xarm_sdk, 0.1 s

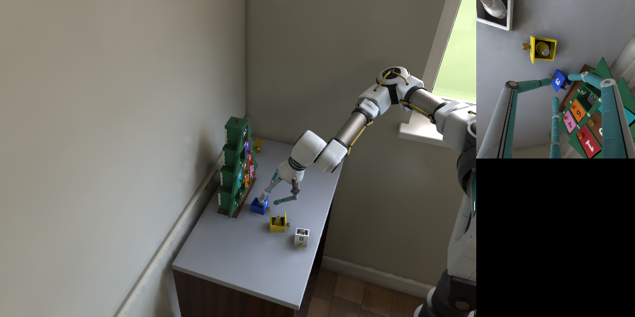R 582 -209 852, 37 -3 -93, 93 -7 37, 47, tips 0 -16 200, 32 19 200, -32 19 200. Base. Camera 294 797 1912, 29 -71 -64, -93 -37 -1
arm.set_servo_cartesian([582.4, -209.3, 852.1, 158.3, -0.1, 85.7])
arm.set_gripper_position(231)
arm.move_thumb(0.0, -15.7, 199.7)
arm.move_index(32.1, 18.6, 199.6)
arm.move_middle(-32.3, 19.1, 199.9)
base.move(0.0, 0.0, 0.0)

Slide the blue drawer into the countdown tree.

arm.set_servo_cartesian([587.2, -210.8, 821.3, 157.9, 0.1, 86.2])
arm.set_gripper_position(233)
arm.move_index(31.8, 18.5, 199.6)
arm.move_middle(-32.6, 19.3, 199.9)
base.move(0.0, -0.2, 0.0)
